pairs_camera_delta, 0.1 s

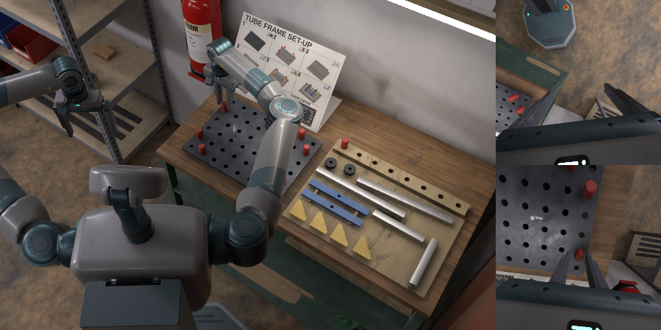R -84 -226 1892, 2 56 83, -82 -46 34, 35. L -486 -106 1627, 2 57 82, -100 3 1, 128. Base. Camera 1510, -2 -56 -82

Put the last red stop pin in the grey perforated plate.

R: position x=+23 y=-13 z=-38 grip=+9 | L: position x=+0 y=+0 z=+0 rotation rx=+0.1 ry=+0.0 rz=+0.0 | base forward=+0 left=+0 turn_left=+0.0
